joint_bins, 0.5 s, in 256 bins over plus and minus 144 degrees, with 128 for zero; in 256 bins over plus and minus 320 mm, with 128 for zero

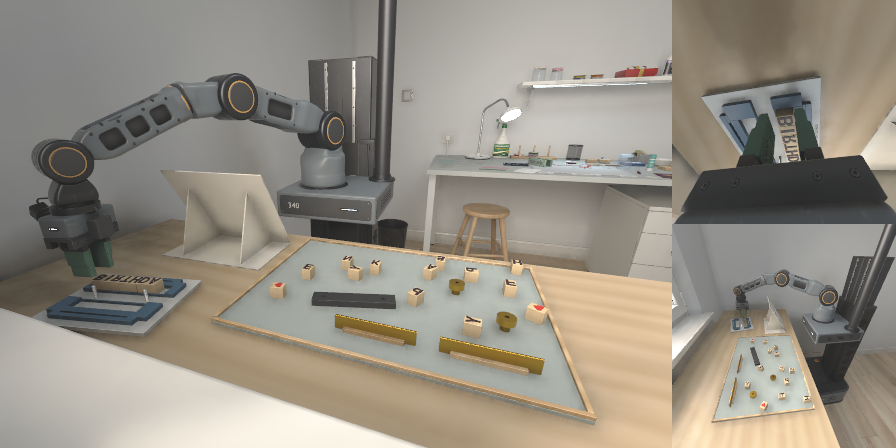R joints 21 68 46 0 66 57, 644 -229 57, 1 0 -100, -98 -19 -1, 28. Torso joints 458. Base. Camera 996 362 312, -89 -31 -33, -32 95 -1

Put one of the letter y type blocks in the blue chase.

118 116 147 126 119 129 108 128 128 128 128
